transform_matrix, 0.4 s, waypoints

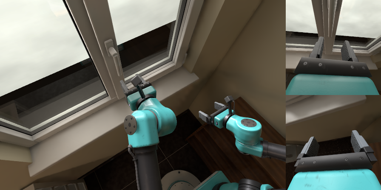R 476 -210 1258, 81 1 -59, -3 -100 -5, 94. L 687 102 1494, 98 -2 -19, -4 -100 -7, 52. Camera 408 215 1957, 40 -24 -88, -52 -85 -1
right matrix: 0.584 -0.031 0.811 0.476 -0.063 -0.998 0.007 -0.210 0.809 -0.055 -0.585 1.258; gripper: 0.094
left matrix: 0.186 -0.038 0.982 0.687 -0.072 -0.997 -0.025 0.102 0.980 -0.066 -0.188 1.494; gripper: 0.052

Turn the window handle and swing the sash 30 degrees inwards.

right matrix: 0.584 -0.030 0.811 0.476 -0.063 -0.998 0.008 -0.211 0.809 -0.056 -0.585 1.257
left matrix: 0.124 -0.003 0.992 0.720 -0.003 -1.000 -0.002 0.099 0.992 -0.003 -0.124 1.498
